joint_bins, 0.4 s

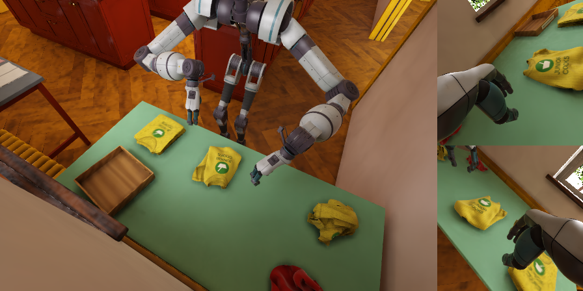R joints 74 35 -63 128 34 -90 55, 589 11 148, 1 1 -100, 94 35 1, 41, tips 21 27 153, 30 89 154, 6 89 154. L joints 53 63 -27 97 76 -62 -13, 721 449 120, 1 0 -100, -87 50 -1, 44, tips 22 -26 153, 30 -90 155, 6 -90 154. Torso joints 485. Base. Camera 1206 466 974, -51 -26 -82, -48 88 2

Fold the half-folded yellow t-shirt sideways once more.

130 117 125 116 126 131 123 96 128 126 128 128 130 128 128 129 128 121 130 127 148 115 130 153 98 128 128 128 128 127 128 128 128 128 128 128 128 128
